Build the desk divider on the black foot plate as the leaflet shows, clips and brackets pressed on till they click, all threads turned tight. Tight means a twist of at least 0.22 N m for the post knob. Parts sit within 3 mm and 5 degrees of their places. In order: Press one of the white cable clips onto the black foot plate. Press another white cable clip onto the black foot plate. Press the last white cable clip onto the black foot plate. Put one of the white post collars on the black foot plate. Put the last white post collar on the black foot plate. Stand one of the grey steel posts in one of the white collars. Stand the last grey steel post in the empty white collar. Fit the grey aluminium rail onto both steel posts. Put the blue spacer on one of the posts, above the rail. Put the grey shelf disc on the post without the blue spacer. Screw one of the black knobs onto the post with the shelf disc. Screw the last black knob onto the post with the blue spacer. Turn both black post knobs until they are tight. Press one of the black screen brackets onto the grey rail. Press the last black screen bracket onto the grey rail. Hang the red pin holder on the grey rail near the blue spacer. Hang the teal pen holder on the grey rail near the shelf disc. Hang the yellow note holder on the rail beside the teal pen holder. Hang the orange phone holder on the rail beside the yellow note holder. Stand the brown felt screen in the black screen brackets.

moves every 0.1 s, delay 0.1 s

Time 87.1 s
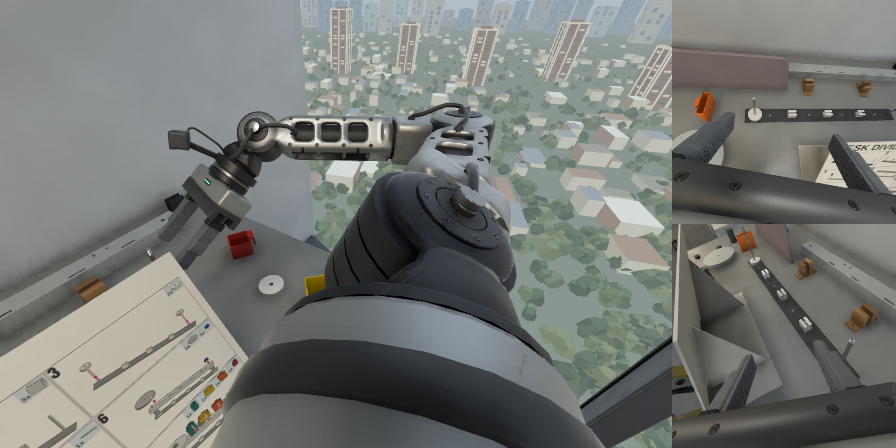C538 R438573330439560448436500577068e540539353 L378532201449570551571500571110e451507114 E425538

B500500439
B500500446
L500500499 B500500453
R499500500 B500500461
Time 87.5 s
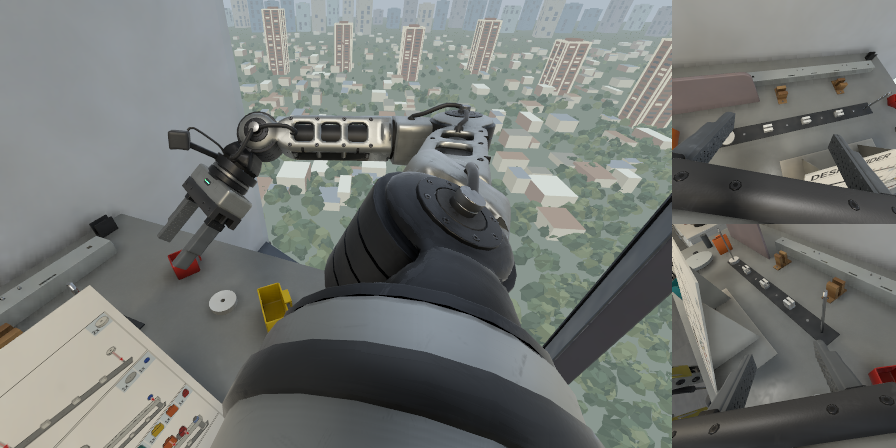C538 R438573330439560448436500577068e541539352 L378532201449570551571500571110e450507115 E425538

B500500470
B500500480
L500500499 B500500489
R499500499 B504500496
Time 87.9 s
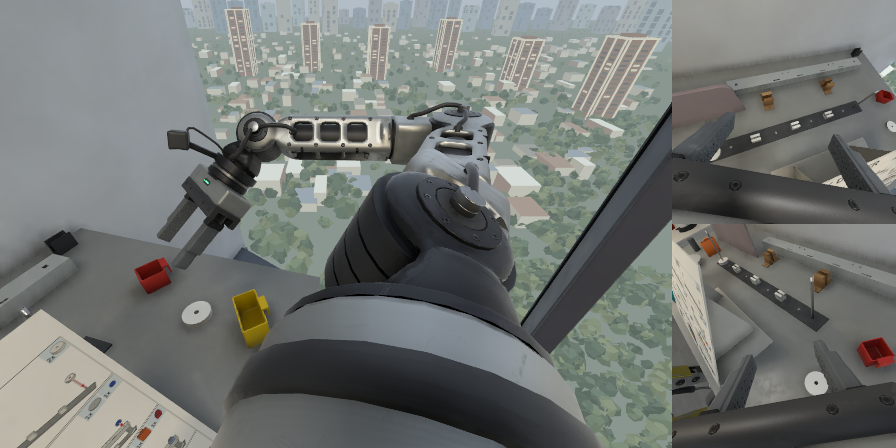C538 R438573330439560448436500577068e543539352 L378532200449570551571500571110e449507116 E425538

L500500499 B515500500
B530500501
B539500500
B538500499
